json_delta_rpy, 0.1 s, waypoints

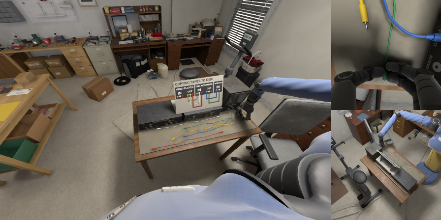R 583 -834 16, 0 -12 -99, 100 0 0, 3, tips 0 -15 159, 15 9 160, -15 12 161. Base. Camera 131 -28 811, 65 -15 -75, -23 -97 -1

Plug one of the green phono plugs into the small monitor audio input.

{"arm": {"position": {"x": 0.0, "y": 0.0, "z": 6.0}, "rotation": {"roll": -0.1, "pitch": 0.2, "yaw": 0.4}, "grip": 0.00, "thumb": {"thumb_x": 0.0, "thumb_y": 16.0, "thumb_z": -10.0}, "index": {"index_x": 0.0, "index_y": -12.0, "index_z": -7.0}, "middle": {"middle_x": 0.0, "middle_y": -15.0, "middle_z": -9.0}}}
